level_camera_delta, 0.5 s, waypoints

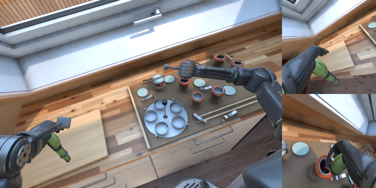R 167 625 611, 5 98 17, 39 -18 90, 0, tips 17 36 106, 19 53 108, 6 44 67, -10 42 59, -21 40 54. L -320 414 170, 0 100 0, 53 0 -85, 96, tips 15 12 123, 21 -106 124, 4 -106 125, -13 -107 122, -28 -104 102. Base. Camera 720, -12 77 63, 99 16 0

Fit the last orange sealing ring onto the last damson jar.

R500500500500500500509t500494500i499510500m500500502r500500502l500499503 L500500500500500500500t500500500 B500500500
